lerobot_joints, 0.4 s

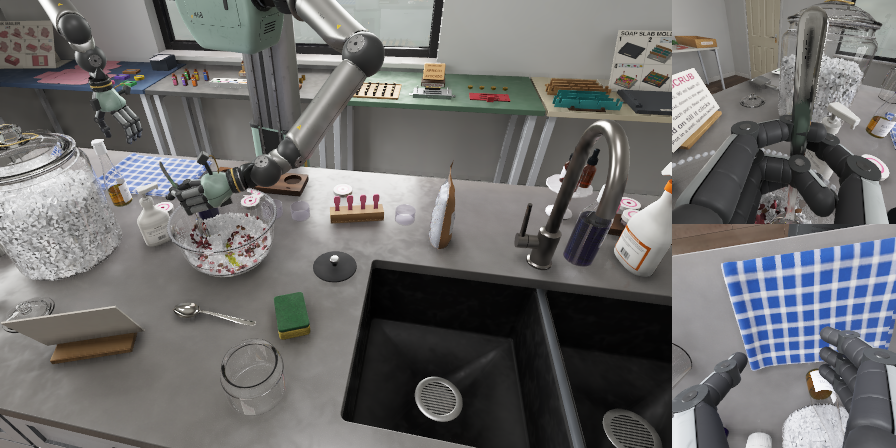R joints 100 51 -119 127 -69 -8 60, 398 -242 1057, 0 0 -100, -22 97 0, 78, tips 0 -50 145, 23 46 147, 0 46 147, -23 47 147. L joints 56 62 -102 91 25 19 159, 624 221 1074, 66 -72 -19, -74 -68 0, 0, tips 0 24 139, 23 24 116, 0 22 79, -23 28 107. Torso joints 930. Base. Camera 1113 935 1597, -69 -38 -62, -47 88 -3
{"right_j1.pos": 99.8, "right_j2.pos": 51.5, "right_j3.pos": -118.9, "right_j4.pos": 126.8, "right_j5.pos": -69.1, "right_j6.pos": -7.7, "right_j7.pos": 59.5, "right_grip.pos": 62, "right_thumb_x.pos": 0.0, "right_thumb_y.pos": -49.5, "right_thumb_z.pos": 144.7, "right_index_x.pos": 23.0, "right_index_y.pos": 46.3, "right_index_z.pos": 146.9, "right_middle_x.pos": 0.0, "right_middle_y.pos": 46.4, "right_middle_z.pos": 146.6, "right_ring_x.pos": -23.0, "right_ring_y.pos": 46.5, "right_ring_z.pos": 146.9, "left_j1.pos": 55.6, "left_j2.pos": 62.5, "left_j3.pos": -101.7, "left_j4.pos": 91.0, "left_j5.pos": 25.1, "left_j6.pos": 19.0, "left_j7.pos": 159.0, "left_grip.pos": 0, "left_thumb_x.pos": 0.0, "left_thumb_y.pos": 23.9, "left_thumb_z.pos": 138.6, "left_index_x.pos": 23.0, "left_index_y.pos": 23.6, "left_index_z.pos": 115.7, "left_middle_x.pos": 0.0, "left_middle_y.pos": 21.5, "left_middle_z.pos": 79.4, "left_ring_x.pos": -23.0, "left_ring_y.pos": 27.6, "left_ring_z.pos": 106.8, "t1.pos": 930.5, "forward.pos": 0.0, "left.pos": 0.0, "turn_left.pos": 0.0}

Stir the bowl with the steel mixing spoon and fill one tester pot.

{"right_j1.pos": 99.9, "right_j2.pos": 51.6, "right_j3.pos": -118.8, "right_j4.pos": 127.1, "right_j5.pos": -69.2, "right_j6.pos": -7.7, "right_j7.pos": 59.7, "right_grip.pos": 62, "right_thumb_x.pos": 0.0, "right_thumb_y.pos": -49.1, "right_thumb_z.pos": 144.7, "right_index_x.pos": 23.0, "right_index_y.pos": 46.0, "right_index_z.pos": 146.8, "right_middle_x.pos": 0.0, "right_middle_y.pos": 46.8, "right_middle_z.pos": 146.6, "right_ring_x.pos": -23.0, "right_ring_y.pos": 46.2, "right_ring_z.pos": 146.7, "left_j1.pos": 57.5, "left_j2.pos": 65.2, "left_j3.pos": -102.8, "left_j4.pos": 89.9, "left_j5.pos": 22.7, "left_j6.pos": 11.1, "left_j7.pos": 162.6, "left_grip.pos": 0, "left_thumb_x.pos": 0.0, "left_thumb_y.pos": 24.4, "left_thumb_z.pos": 138.8, "left_index_x.pos": 23.0, "left_index_y.pos": 28.4, "left_index_z.pos": 106.8, "left_middle_x.pos": 0.0, "left_middle_y.pos": 18.9, "left_middle_z.pos": 92.2, "left_ring_x.pos": -23.0, "left_ring_y.pos": 31.6, "left_ring_z.pos": 98.8, "t1.pos": 929.9, "forward.pos": 0.2, "left.pos": -0.1, "turn_left.pos": 0.0}
